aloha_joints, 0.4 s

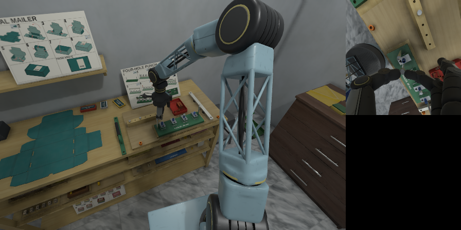R joints 22 35 37 106 -26 49 50, 686 79 955, -2 1 -100, 93 -37 -2, 7, tips 0 -18 158, 30 95 176, 0 12 160, -30 95 176. Torso joints 482. Camera 19 183 1635, 68 -18 -71, -25 -97 0
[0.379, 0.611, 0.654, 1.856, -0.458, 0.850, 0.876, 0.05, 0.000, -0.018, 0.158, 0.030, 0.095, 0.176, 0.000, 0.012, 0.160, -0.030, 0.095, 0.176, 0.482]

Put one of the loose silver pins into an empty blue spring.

[0.363, 0.630, 0.635, 1.863, -0.475, 0.820, 0.888, 0.00, 0.000, -0.013, 0.155, 0.030, 0.095, 0.176, 0.000, 0.003, 0.155, -0.030, 0.095, 0.176, 0.482]
